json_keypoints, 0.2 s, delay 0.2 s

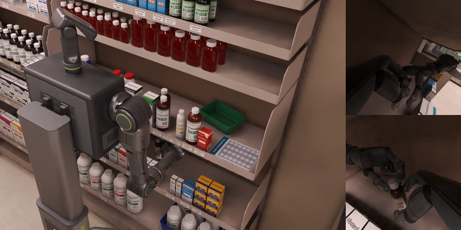R 539 -70 832, -13 65 -75, 99 17 -2, 66, tips 18 14 148, 28 98 150, 8 98 149, -12 48 78, -26 47 70. L 540 -51 901, -44 -74 -51, -81 57 -13, 19, tips 18 -36 147, 28 -72 149, 8 -73 148, -12 -51 67, -26 -50 61. Camera -712 -930 2189, 68 43 -59, 56 -83 4
{"right": {"points": [553.7, -147.9, 922.0, 496.2, -77.2, 832.8, 581.0, -62.6, 831.2], "thumb": [17.8, 13.9, 148.1], "index": [27.9, 97.8, 149.7], "middle": [7.8, 97.7, 149.3], "ring": [-11.6, 48.0, 78.5], "little": [-25.6, 46.8, 70.4]}, "left": {"points": [592.6, 38.2, 962.2, 524.4, -39.7, 898.6, 555.9, -61.7, 903.6], "thumb": [17.9, -35.8, 147.4], "index": [28.0, -72.1, 149.3], "middle": [7.9, -72.6, 148.5], "ring": [-11.9, -50.9, 66.6], "little": [-26.0, -49.5, 60.6]}}

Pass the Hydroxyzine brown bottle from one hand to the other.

{"right": {"points": [553.9, -147.8, 922.3, 501.0, -76.5, 833.0, 576.5, -63.4, 831.6], "thumb": [17.8, 18.9, 148.1], "index": [27.9, 93.8, 149.7], "middle": [7.8, 92.7, 149.3], "ring": [-11.6, 48.0, 78.2], "little": [-25.4, 46.9, 70.4]}, "left": {"points": [592.8, 38.1, 962.4, 530.5, -44.1, 899.8, 550.0, -57.7, 902.9], "thumb": [19.9, -55.1, 141.4], "index": [27.1, -62.4, 145.8], "middle": [6.8, -64.7, 144.8], "ring": [-12.0, -51.2, 66.3], "little": [-25.2, -48.7, 61.0]}}
